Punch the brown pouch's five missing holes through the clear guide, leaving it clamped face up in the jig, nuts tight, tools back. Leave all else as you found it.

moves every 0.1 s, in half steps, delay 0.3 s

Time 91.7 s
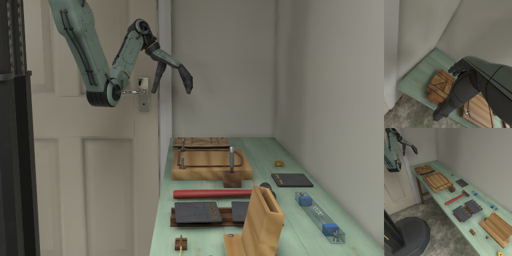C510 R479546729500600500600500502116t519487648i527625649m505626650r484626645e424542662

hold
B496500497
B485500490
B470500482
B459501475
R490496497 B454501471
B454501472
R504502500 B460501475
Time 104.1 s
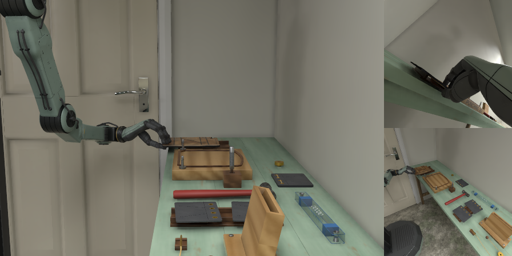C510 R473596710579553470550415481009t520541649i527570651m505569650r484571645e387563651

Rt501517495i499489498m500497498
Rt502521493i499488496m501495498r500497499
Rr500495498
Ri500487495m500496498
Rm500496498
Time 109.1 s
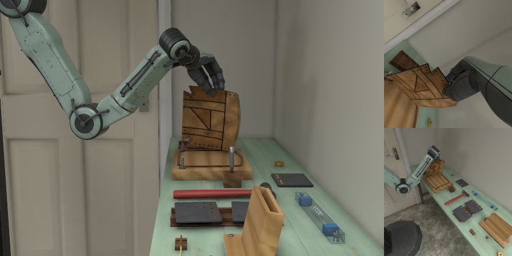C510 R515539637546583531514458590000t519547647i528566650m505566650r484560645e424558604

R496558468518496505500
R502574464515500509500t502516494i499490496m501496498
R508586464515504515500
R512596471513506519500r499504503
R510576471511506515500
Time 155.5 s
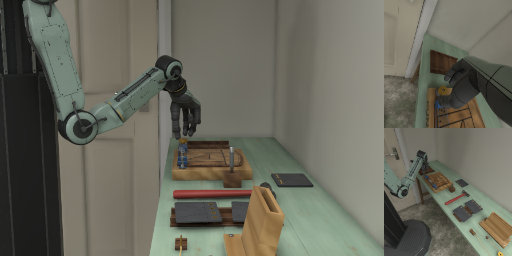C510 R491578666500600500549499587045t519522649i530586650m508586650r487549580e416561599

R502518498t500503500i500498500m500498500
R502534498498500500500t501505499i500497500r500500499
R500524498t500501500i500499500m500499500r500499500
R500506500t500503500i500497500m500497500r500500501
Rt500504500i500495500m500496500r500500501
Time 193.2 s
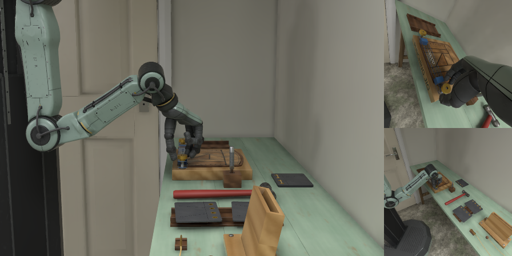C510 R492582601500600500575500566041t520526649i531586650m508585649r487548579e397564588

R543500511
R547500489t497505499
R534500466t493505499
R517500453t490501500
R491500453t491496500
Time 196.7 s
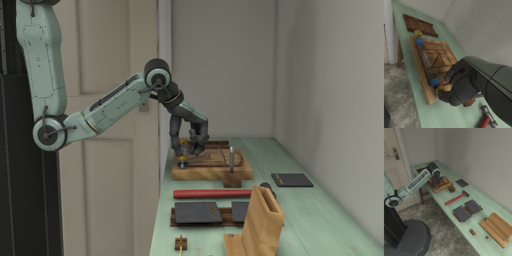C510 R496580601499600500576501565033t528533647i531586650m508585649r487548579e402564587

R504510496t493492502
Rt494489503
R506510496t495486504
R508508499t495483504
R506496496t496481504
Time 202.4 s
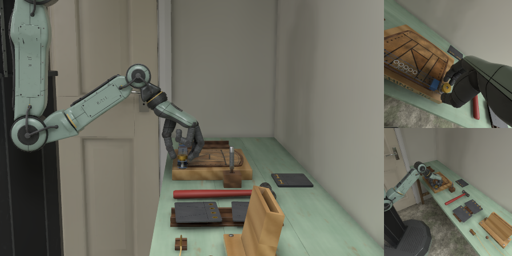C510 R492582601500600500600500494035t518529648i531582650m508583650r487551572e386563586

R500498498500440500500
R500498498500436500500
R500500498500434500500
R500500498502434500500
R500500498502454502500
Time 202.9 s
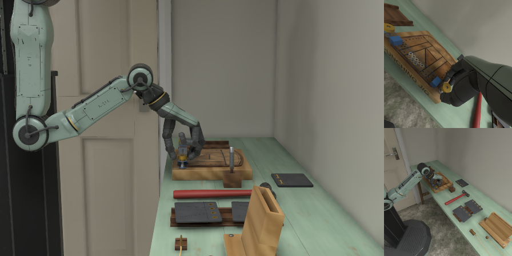C510 R492582600500600499595500531033t519530649i531583650m509582650r487548579e387563588

R500500500500482502500
hold
Rt500502500i500499500m500498500
Rt500505500i500495500m500495500
Rt500505500i500495500m500494500
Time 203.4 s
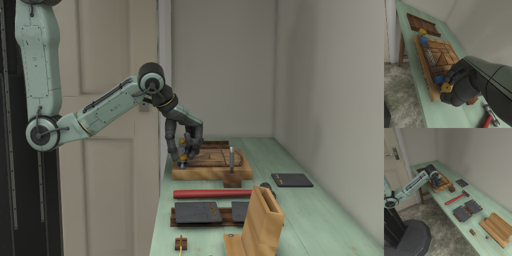C510 R492582600500600500575500566033t519530649i531583650m509582650r487548579e397564588

Rt500505500i500494500m500494500
Rt500500499i500494500m500498500
Ri500494500
Rt500505499i500498499m499496498
Rt501519495i499493497m499490496r500501498
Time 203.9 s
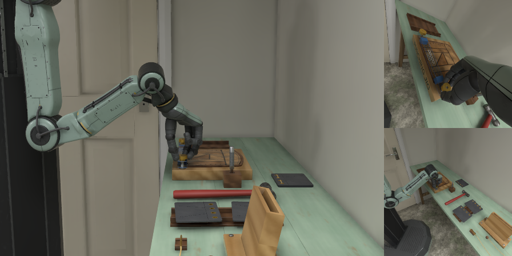C510 R492582600500600500575500566024t520534649i531577650m509577651r487548579e397564588

Rt503531490i498487495m499485494r500500496
Rt502526492i498489496m499487495
R500498498500502500500r500500497
R500498500500524500500i498489496r500500497
R500500500500552500500t502525491i498488496m500486494r500500497
R500500498500568498500r500501497
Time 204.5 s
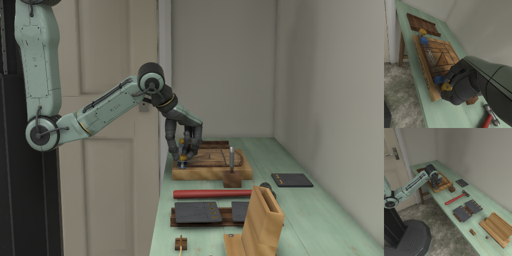C510 R492582600500600500576500565020t520537648i531574650m508576650r487548576e397564588

R500500498498568498500t506527490m499484493r500501497
R502498498498566500500t509530489i497488496m499481492r500501497
R502498496500564500500t512532488i496486495m499480491r500501497
R502498496500546498500
Rt514532488m499480491r500501498
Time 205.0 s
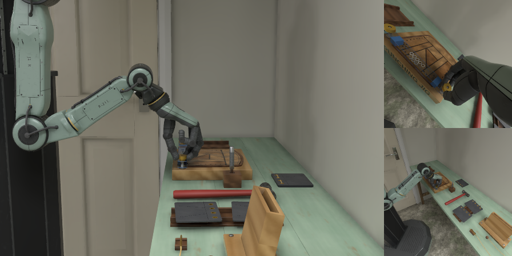C510 R492583601500600500597500525018t513538647i532572649m508577650r487549571e387563588

R500498494498506500500t515532488r500502499
Rt516532487
hold
R500500498500500500500t517532487
hold
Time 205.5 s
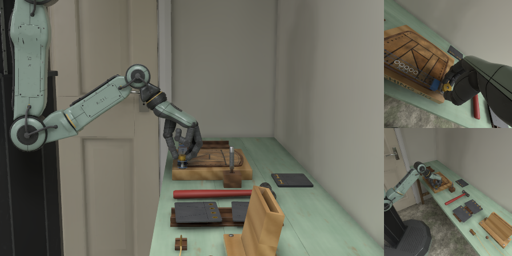C510 R492582601500600500600500494017t512538647i531571649m508577650r487552568e385563586

Rt518532487m498479490
hold
Rt518533487i496486495
Rt509517495i498493497m501489496
Rt498500500i500499500m501500500
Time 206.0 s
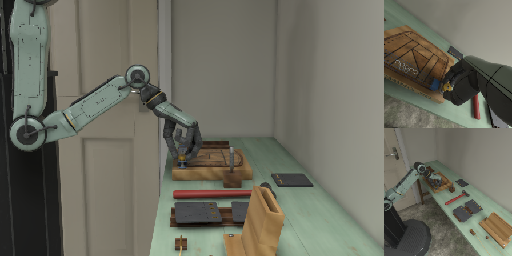C510 R492583601500600500600500494017t514538648i531572649m507577650r487552568e385563586

Rt498500500i501500500m501501500
R500500498t498500500i500501500m500501500
Rm500501500
Rt500500499i499501500m500501500
Rt500496499i499505500m500505500r500500501
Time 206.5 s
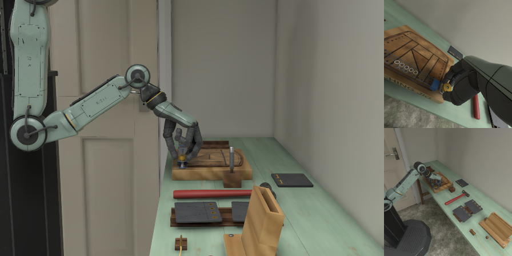C510 R492582601500600500600500494021t514536648i532573649m508578650r487552568e385563586

Rt503493500i499508500m500506499r500498505
Rt505494501i499509500m501503499r500499506
Rt505497501i499505500r500499506
R500500500500486500500i500501500m500498500r500499506
R500500498500462500500t502501500r500498505
R500498496500444502500m500499500r500498504
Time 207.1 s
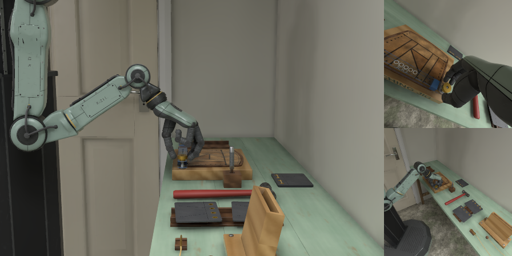C510 R492582601500600500600500493034t516530648i531582649m508584650r487551572e385563586

R500498496500438502500
R502500498500434500500
R502500500502432500500
R500500500502442500500
R500500498500470500500
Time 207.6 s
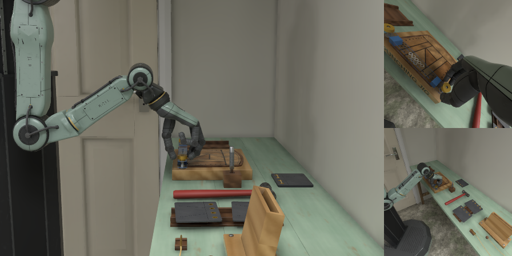C510 R492582600500600499595501531034t519530648i531583649m508582650r487548579e388564588

R500500498500492500500
hold
Rt500502500i500499500m500497500
Rt500504500i500497500m500495500
R500500500
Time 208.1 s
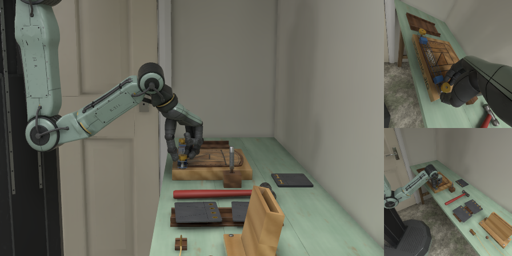C510 R492582600501600500575500566034t519530648i531583649m508582650r487548579e396564588

Rt500504500i500497500m500495500
Rt500503500i500497500m500495500
Rt500503500i500497500m500495500
Rt500498500i500497500m500500499
Ri500499500m500501499
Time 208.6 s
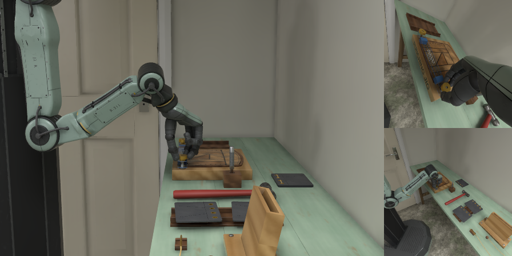C510 R492582600500600500576500565026t520534648i531580649m508577650r487548579e396564588

Rt501511497i499497499m499494497r500500499
Rt502523494i498491498m499488496r500500496
R498500500500510500500t502525492i498489497m499486495
R500500500500538502500r500500496
R500500500500562502500r500500497
R500500500498570498500t506526491i499489496m500485494r500500497
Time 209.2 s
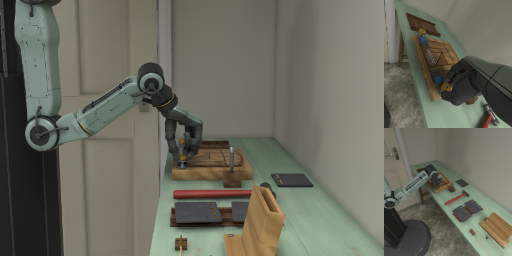C510 R492582600500600500576500565021t519536648i530577649m508575649r487548578e396564588

R500500500498568498500t509529490i498488496m499482493r500501497
R500500498500564500500t512533488i498488496m499480491r500501497
R500500498500556500500t514533488r500501497
R500498500498532498500t516532487r500501497
Rt517532488m498481491
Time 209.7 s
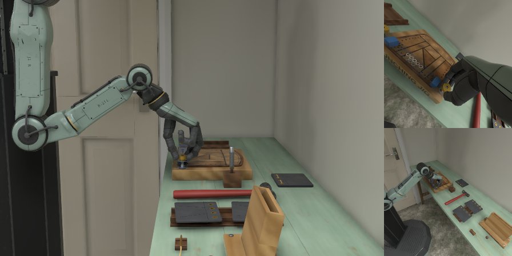C510 R492582600500600500599500513018t512538647i531574649m508575650r487549572e387563588

R500498498500504500500
Rt516531487i496488495r500502499
hold
R500500500500500500500t517531487i496487495
hold
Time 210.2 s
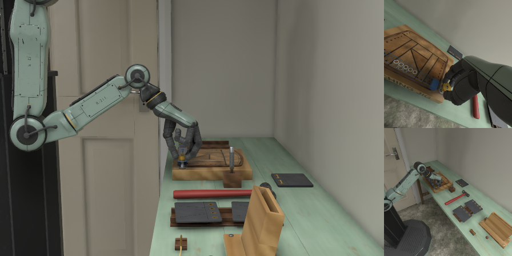C510 R492582601500600500600500493017t513539647i532574649m507575650r487550568e385563586

hold
hold
R500500500500500500500
hold
hold
hold
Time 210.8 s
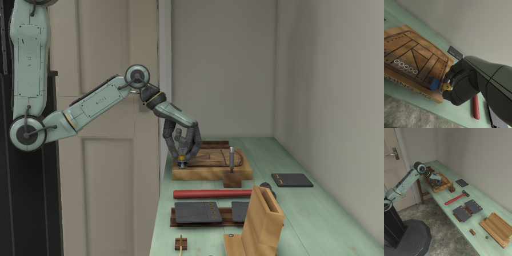C510 R492582601500600500600500494017t516538647i532574649m507575650r487552568e385563586

Rt513527491i497488496m500483492
Rt506512497i499495499m500492497
Rt499500500i500501500m499500500
Rt500500499m500501500
Rt501500500
Rt501500500i500501500m500500499
Rt501498500i500502500m500502500
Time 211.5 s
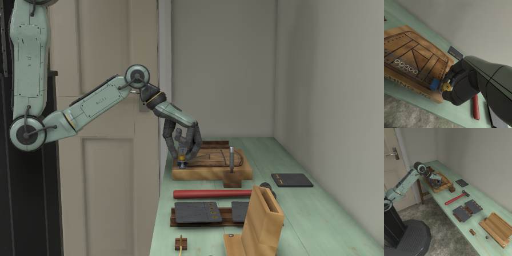C510 R492582601501600500600499495020t515537648i532575649m507577651r487552568e385563586

Rt502494500i499507500m500507500r500499502
Rt503489500i500512500m501510499r500498506
Rt503492501i499510501m501507500r500499506
Rt502496501i499504501m501502500r500499507
Ri499499500r500499506
Ri500497500r500498505
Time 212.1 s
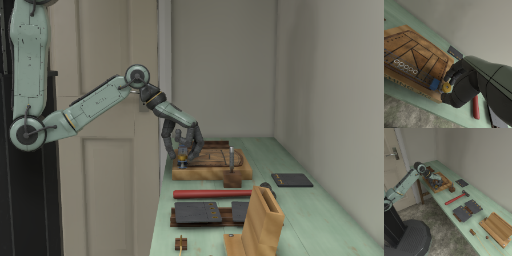C510 R492582601501600500600499494039t518528648i532586649m507585650r487550572e385563586

R500492498t500501500
R502484498500502502500
R502474498
R502466498500502500500
R509462487
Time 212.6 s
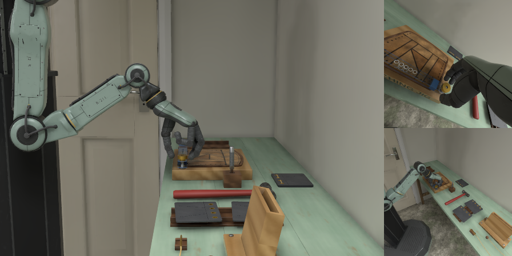C510 R492581600500600500600500494041t519526649i531585650m508586650r487548579e385563586

R518462471
R529472456
R538482444
R533488448
R525492460
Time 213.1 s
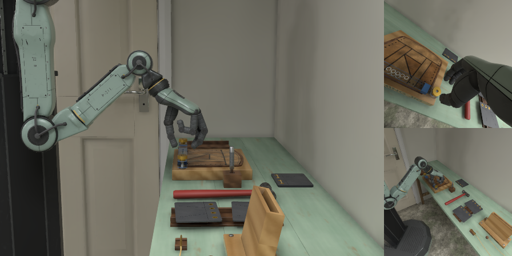C510 R495572596500600500600500493040t519526649i531585650m508586650r487548579e393564587

R513496479
hold
hold
hold
hold
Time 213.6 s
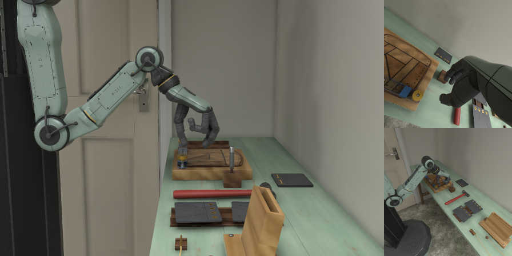C510 R502570586500600500600500493040t519527649i531585650m508586650r487548579e403564587

B498500499
B490500496
B478500491
B466500485
R494496504 B456501481
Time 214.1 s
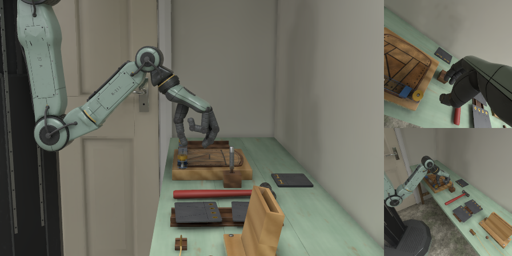C510 R501570586500600500600500493040t519527649i531585650m508586650r487548579e402564588

B450501478
B448501478
B449501478
B453501480
B460501484
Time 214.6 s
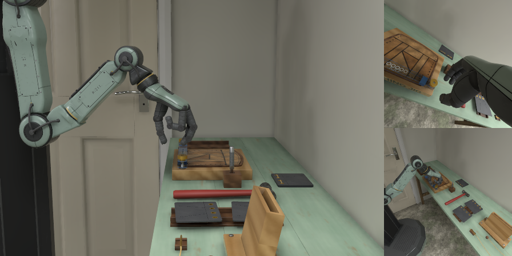C510 R486569593500600500599500487040t519527649i531585650m508586650r487548579e388564601

B471501488
B483500494
hold
hold
hold
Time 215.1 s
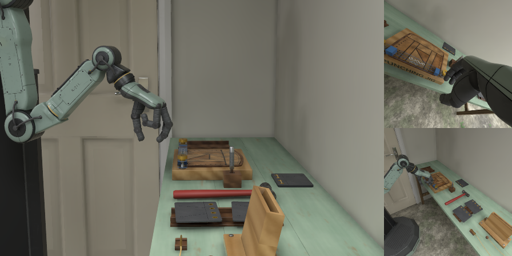C510 R468569604500600499598500480040t519527649i531585650m508586650r487548579e371564618

hold
hold
R511500489500508500500t500499500i500501500m500501500
R528504474500520500500
R547506457500532500500
